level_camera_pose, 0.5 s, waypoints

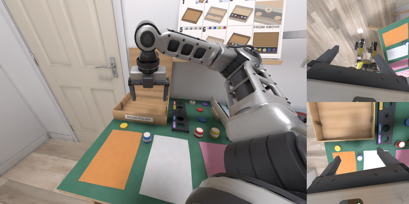R -16 187 361, 0 97 24, 100 0 -1, 110. L -367 -9 -32, 0 100 0, 74 0 67, 110. Base. Head -42 30. Camera 370, 0 50 87, 100 0 0
R496547340500597524600500499110 L408498242500600500574500567110 B500500500 E500500

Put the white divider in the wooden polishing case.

R510549341502596527600499495084
